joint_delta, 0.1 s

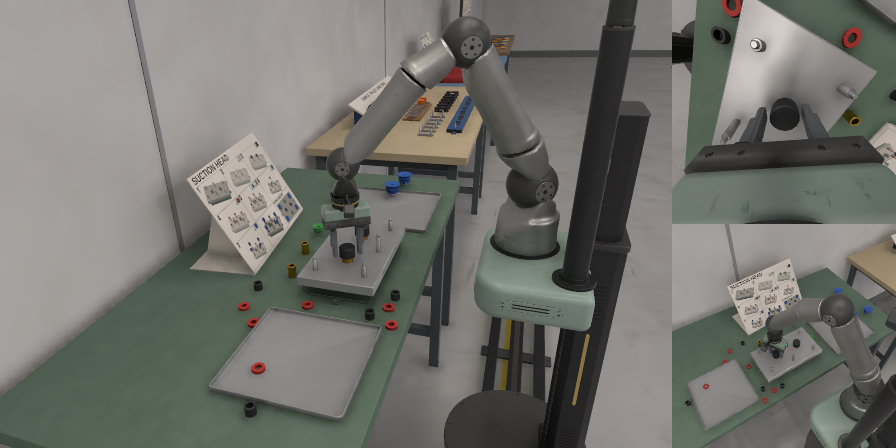R joints -34 24 -12 117 8 40 76, 447 179 90, 0 0 -100, 86 51 -1, 50. Torso joints 522. Base. Camera 60 1218 700, 33 -84 -44, -94 -35 -5

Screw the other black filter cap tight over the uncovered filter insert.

R558495566502462493261500 B500500500
